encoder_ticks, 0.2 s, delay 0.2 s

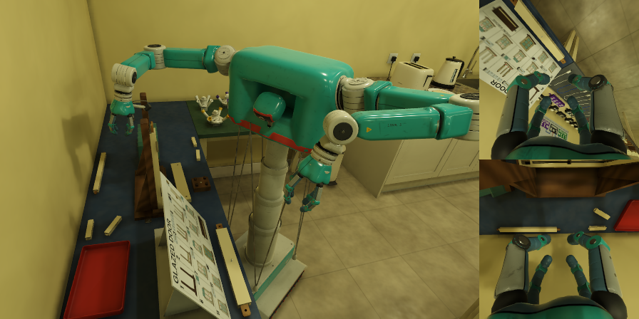R joints 50 76 -47 104 77 -87 27, 470 -422 1054, 16 -9 -98, 97 18 14, 38, tips 0 -26 123, 26 0 123, 0 26 123, -26 0 123. L joints 80 88 -77 129 88 -63 32, 410 301 1108, 29 -15 -95, -83 45 -33, 42, tips 0 27 123, 27 0 123, 0 -28 123, -28 0 123. Torso joints 555. Base. Camera 957 508 1585, -67 -50 -55, -63 77 7
2621,2913,1514,3229,2921,1060,2358,38,0,-26,123,26,0,123,0,26,123,-26,0,123,2956,3052,1167,3512,3052,1328,2410,42,0,27,123,27,0,123,0,-28,123,-28,0,123,555,0,0,2048

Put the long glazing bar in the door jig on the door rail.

2698,2923,1536,3034,2983,989,2173,38,0,-26,123,26,0,123,0,26,123,-26,0,123,2956,3052,1167,3511,3053,1328,2409,42,0,28,123,28,0,123,0,-28,123,-29,0,123,555,0,0,2048
